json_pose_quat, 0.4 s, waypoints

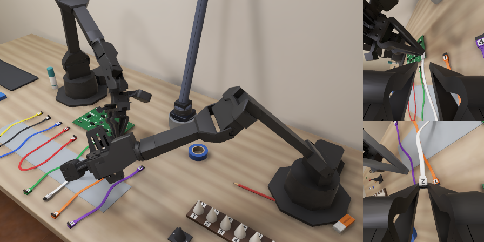R 251 -60 83, 42 39 -82, -29 -80 -53, 13. L 300 -39 92, -67 -57 -47, 12 54 -83, 20. Camera 746 527 691, -65 -47 -59, -58 82 0
{"right": {"position": [0.251, -0.060, 0.083], "rotation": [0.248, -0.933, 0.199, -0.170], "gripper": 0.013}, "left": {"position": [0.300, -0.039, 0.092], "rotation": [0.290, -0.225, -0.827, 0.426], "gripper": 0.020}}

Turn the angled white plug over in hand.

{"right": {"position": [0.252, -0.058, 0.086], "rotation": [0.249, -0.933, 0.195, -0.171], "gripper": 0.003}, "left": {"gripper": 0.021}}
